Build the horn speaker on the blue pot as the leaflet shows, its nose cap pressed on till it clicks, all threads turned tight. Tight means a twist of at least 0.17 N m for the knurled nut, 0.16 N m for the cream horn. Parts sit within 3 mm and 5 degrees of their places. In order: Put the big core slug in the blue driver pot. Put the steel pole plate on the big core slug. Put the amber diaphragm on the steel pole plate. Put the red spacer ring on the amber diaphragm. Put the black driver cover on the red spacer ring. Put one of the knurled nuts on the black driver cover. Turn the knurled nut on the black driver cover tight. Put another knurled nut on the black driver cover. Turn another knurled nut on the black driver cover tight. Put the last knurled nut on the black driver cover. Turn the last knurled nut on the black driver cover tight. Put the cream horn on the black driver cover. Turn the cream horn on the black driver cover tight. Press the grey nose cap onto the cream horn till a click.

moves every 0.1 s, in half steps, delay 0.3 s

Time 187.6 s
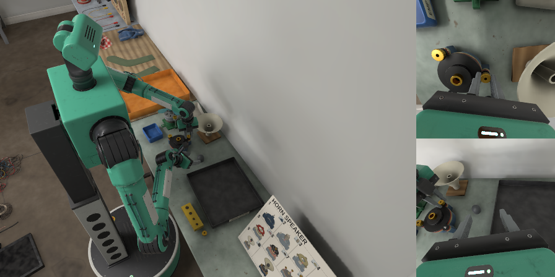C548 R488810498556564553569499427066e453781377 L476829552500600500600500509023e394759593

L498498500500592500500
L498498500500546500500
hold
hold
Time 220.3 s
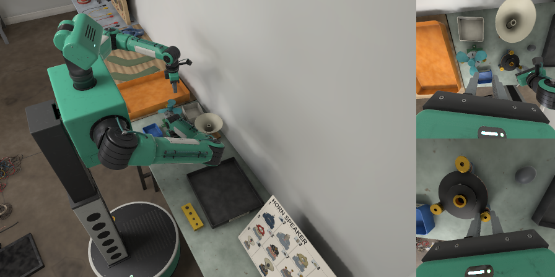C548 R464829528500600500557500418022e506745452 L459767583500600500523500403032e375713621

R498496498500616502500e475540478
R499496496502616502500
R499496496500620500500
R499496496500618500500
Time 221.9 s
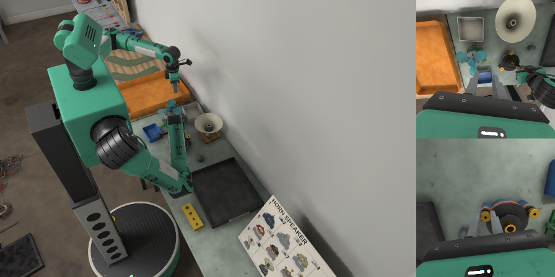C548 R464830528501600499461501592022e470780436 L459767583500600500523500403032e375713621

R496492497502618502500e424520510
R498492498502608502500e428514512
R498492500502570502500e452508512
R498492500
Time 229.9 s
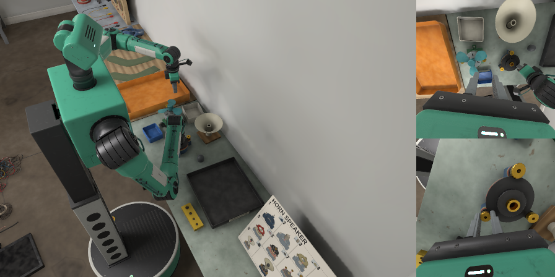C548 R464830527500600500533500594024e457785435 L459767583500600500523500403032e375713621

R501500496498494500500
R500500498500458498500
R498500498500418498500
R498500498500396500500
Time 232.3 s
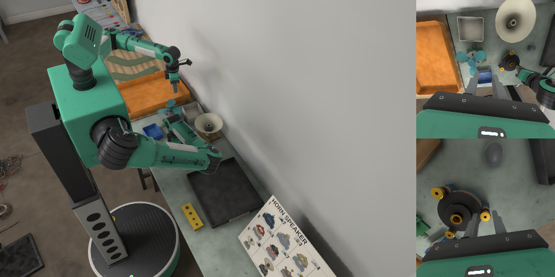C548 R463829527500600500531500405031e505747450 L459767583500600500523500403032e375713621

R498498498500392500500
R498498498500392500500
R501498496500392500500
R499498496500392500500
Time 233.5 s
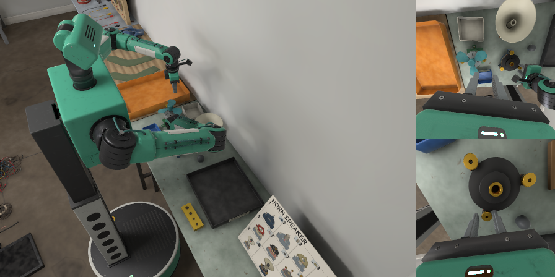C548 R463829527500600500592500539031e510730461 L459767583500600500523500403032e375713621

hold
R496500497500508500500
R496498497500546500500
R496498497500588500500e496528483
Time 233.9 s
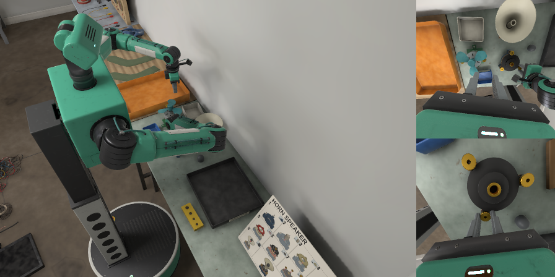C548 R464829527500600500592500538023e510730461 L459767583500600500523500403032e375713621

R496498497500612500500
R496498497502618500500
R496498497502618500500
R498498498502620502500e487540474
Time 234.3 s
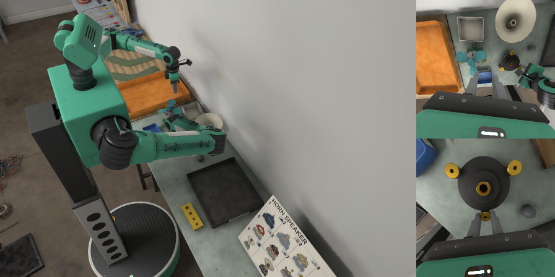C548 R464829527500600500599500488023e509735458 L459767583500600500523500403032e375713621

R498498498502618502500
R498498498500616502500
R500496498500618502500
R500496498502616502500
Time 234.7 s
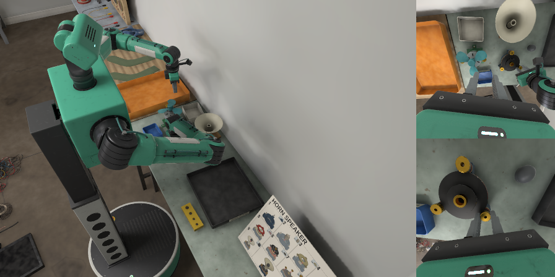C548 R463829527500600500548500412023e507743452 L459767583500600500523500403032e375713621

R500496498502616500500
R500496498500616500500
R500496498500616500500e470542480
R501496496500616500500
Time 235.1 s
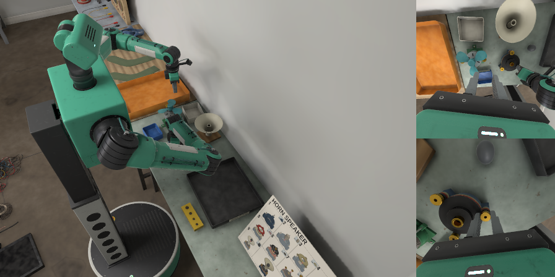C548 R463829527500600500477500403023e502753446 L459767583500600500523500403032e375713621

R499496496502618502500
R499496496502618502500
R499494496500618502500e458540484
R499494496500616502500
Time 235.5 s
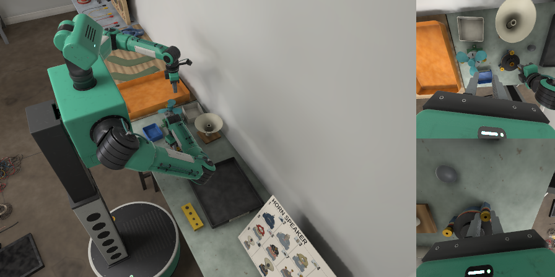C548 R464829528500600500413500451023e495762442 L459767583500600500523500403032e375713621

R499494496500618502500
R497494496500616502500
R496494497500618502500
R496494497500616502500e440534496
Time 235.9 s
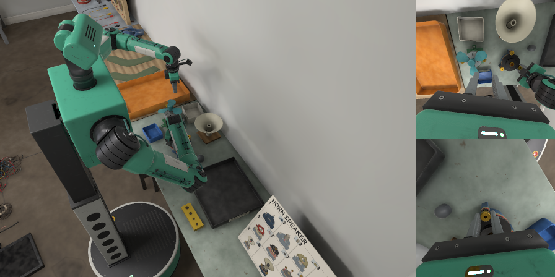C548 R464829528500600500405500532023e485771437 L459767583500600500523500403032e375713621

R496494497502618502500
R496494497502616502500
R496492497502616502500e429528503
R496492499502608502500e433522505
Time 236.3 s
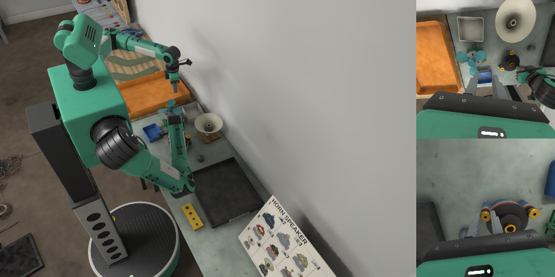C548 R464830527501600499461501592023e472779435 L459767583500600500523500403032e375713621

R496492499502570502500e457512506
hold
R496492499502504500500
hold
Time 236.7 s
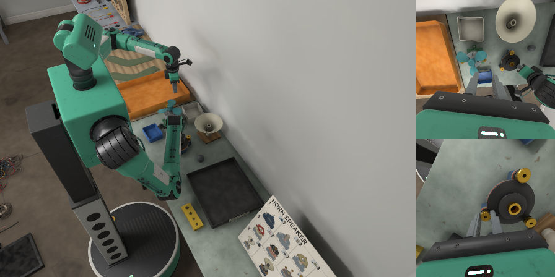C548 R464830527500600499530501595023e459784435 L459767583500600500523500403032e375713621

hold
R496492499500498500510
R496492499500498500508
hold
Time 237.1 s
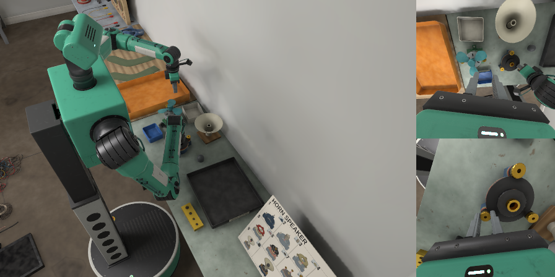C548 R464830527500600499533500595023e459784435 L459767583500600500523500403032e375713621

R498498498502500500500
R500500498502492500500
R500500498500454500500
R498498498500412500500
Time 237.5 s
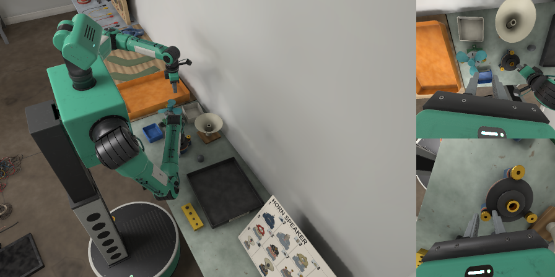C548 R463829527500600500532500595031e459784435 L459767583500600500523500403032e375713621

R498498498500388500500
R499500496500384500500e576466504
R499500496500382500500
R499498496500384500500
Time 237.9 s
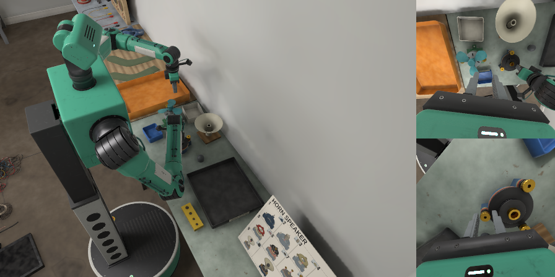C548 R463829527500600500481500598031e468781435 L459767583500600500523500403032e375713621

R498496498500384500500
R498498498500386500500
R500498498500384500500e560454518
R500498498500384500500
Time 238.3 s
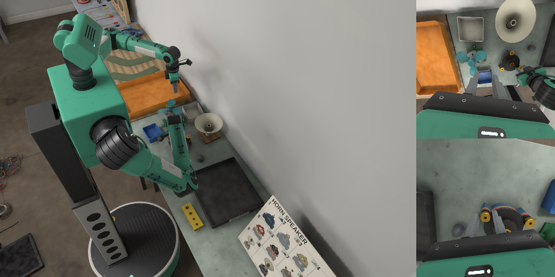C548 R463829527500600500409500542031e482773437 L459767583500600500523500403032e375713621

R500498498500384500500
R499500496500384500500
R499498496500384500500
R498498498500384500500
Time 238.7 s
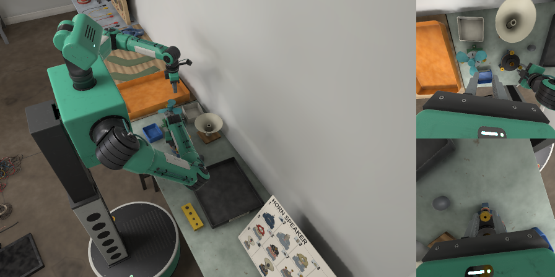C548 R464829527500600500404500471031e493764441 L459767583500600500523500403032e375713621

R498498498500384500500
R498498498500384500500
R498498498502384500500e530450528
R498498498502392500500
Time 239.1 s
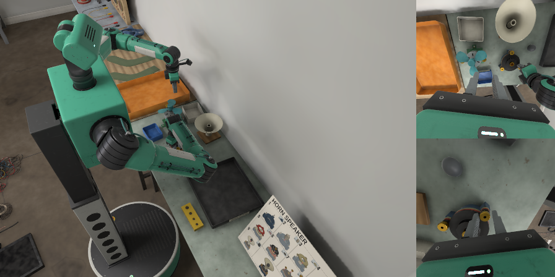C548 R464829527500600500457500410031e501755445 L459767583500600500523500403032e375713621

R499498496500430500500
R499498496500474500469
hold
R500498498
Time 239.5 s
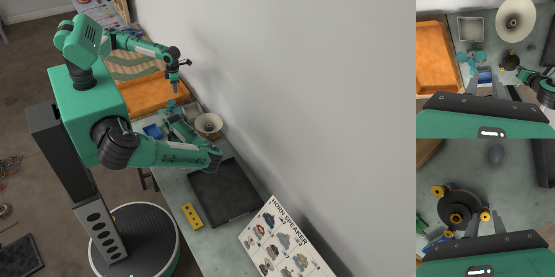C548 R463829527500600500526500403031e506747450 L459767583500600500523500403032e375713621

hold
R501498496500508500500
R500498498500544500500
R500498498500586500500
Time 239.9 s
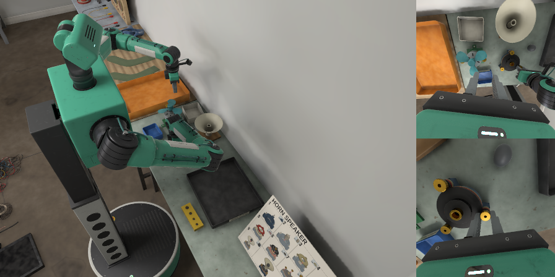C548 R463829527500600500527500404023e506747450 L459767583500600500523500403032e375713621

R500496498500608500500
R501496496500614500500
R501496496500614500500
R501496496500614502500e468540480
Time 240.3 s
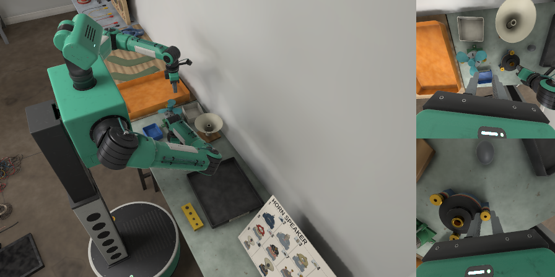C548 R463829527500600500477500403023e502753446 L459767583500600500523500403032e375713621

R499496494500614502500
R499496494500614502500
R499496494500612502500
R497496494500612502500
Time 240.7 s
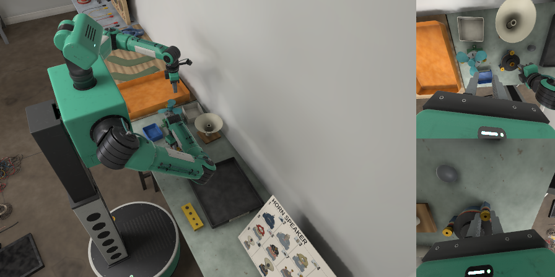C548 R464829528500600500414500450023e496761442 L459767583500600500523500403032e375713621

R497494494500614502500e453538488
R497494494500614502500
R497494494500612502500
R495494495500614502500
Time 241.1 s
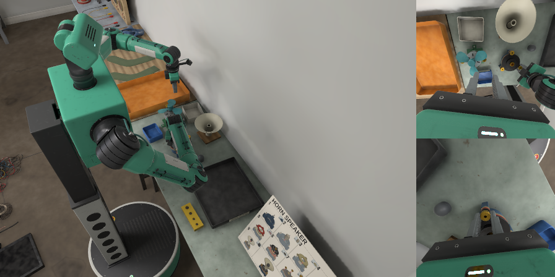C548 R464829528501600500404500528023e486770438 L459767583500600500523500403032e375713621

R495494495500614502500e438534496
R496494497502614502500
R500496500502614502500
R500496500502608502500e433526503
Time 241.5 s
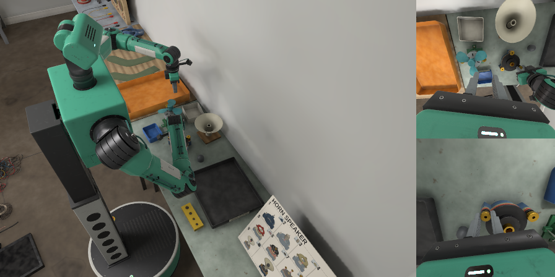C548 R464829527500600499454501589023e474778435 L459767583500600500523500403032e375713621

R500496498500572500500
hold
hold
hold
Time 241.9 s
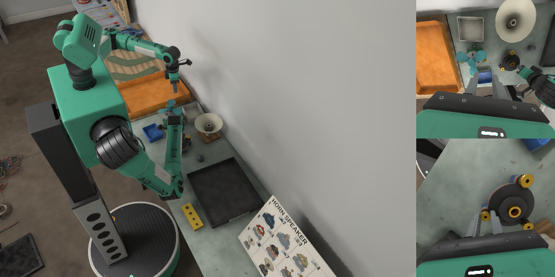C548 R463829527500600499521501598023e462783435 L459767583500600500523500403032e375713621

hold
R498496498500532500500
R500496498500562500500
R498496500500578500500
R498496500502576500500e453510508
